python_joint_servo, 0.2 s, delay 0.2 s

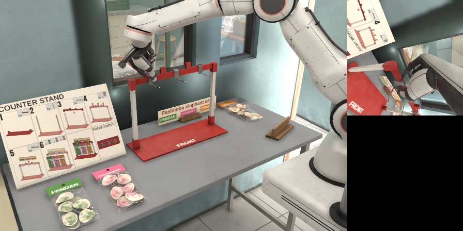R joints -32 34 75 -75 67 24, 753 221 316, 10 -58 -81, 99 10 5, 11, tips 30 40 177, 30 95 178, 8 50 102, -13 47 96, -28 48 88. Torso joints 575. Base. Camera -327 810 722, 76 -49 -43, -54 -84 -1
arm.servo_j([-0.561, 0.602, 1.307, -1.304, 1.170, 0.412])
arm.gripper.move(0.011)
arm.move_thumb(0.030, 0.040, 0.177)
arm.move_index(0.030, 0.095, 0.178)
arm.move_middle(0.008, 0.050, 0.102)
arm.move_ring(-0.013, 0.047, 0.096)
arm.move_little(-0.028, 0.048, 0.088)
torso.move(0.575)
base.move(0.000, 0.000, 0.000)

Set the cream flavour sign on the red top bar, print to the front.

arm.servo_j([-0.561, 0.585, 1.279, -1.291, 1.200, 0.359])
arm.gripper.move(0.012)
arm.move_index(0.030, 0.096, 0.179)
arm.move_middle(0.008, 0.051, 0.103)
arm.move_ring(-0.013, 0.047, 0.095)
arm.move_little(-0.026, 0.048, 0.088)
